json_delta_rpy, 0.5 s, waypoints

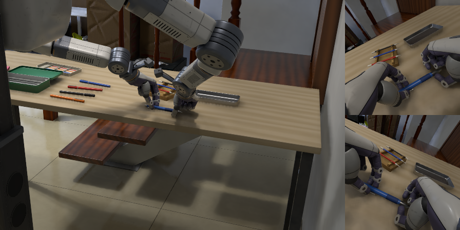R 523 -299 -2, 12 29 -95, 99 -7 10, 9, tips 17 30 106, 17 65 108, 6 43 74, -10 40 66, -22 39 59. L 528 -209 15, -4 -30 -95, -98 18 -2, 6, tips 17 -35 124, 24 -57 125, 6 -56 123, -10 -43 56, -22 -42 51. Base. Camera -862 -676 603, 88 25 -39, 29 -96 4

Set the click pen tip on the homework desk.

{"right": {"position": {"x": 2.3, "y": -1.9, "z": -4.0}, "rotation": {"roll": 0.1, "pitch": 0.2, "yaw": 0.0}, "grip": 0.05, "thumb": {"thumb_x": 0.3, "thumb_y": -0.1, "thumb_z": -0.1}, "index": {"index_x": 0.9, "index_y": -9.0, "index_z": 0.2}, "middle": {"middle_x": 0.0, "middle_y": 0.0, "middle_z": 0.1}, "ring": {"ring_x": 0.0, "ring_y": 0.0, "ring_z": 0.1}, "little": {"little_x": 0.2, "little_y": 0.1, "little_z": 0.0}}, "left": {"position": {"x": -1.0, "y": 2.4, "z": -21.0}, "rotation": {"roll": 0.7, "pitch": 0.7, "yaw": 0.4}, "grip": 0.00, "thumb": {"thumb_x": -0.2, "thumb_y": -19.9, "thumb_z": -7.0}, "index": {"index_x": -1.9, "index_y": 8.4, "index_z": -2.9}, "middle": {"middle_x": -0.4, "middle_y": 6.0, "middle_z": -0.9}, "ring": {"ring_x": -0.2, "ring_y": 0.4, "ring_z": -0.3}, "little": {"little_x": 0.4, "little_y": 0.0, "little_z": -0.1}}}
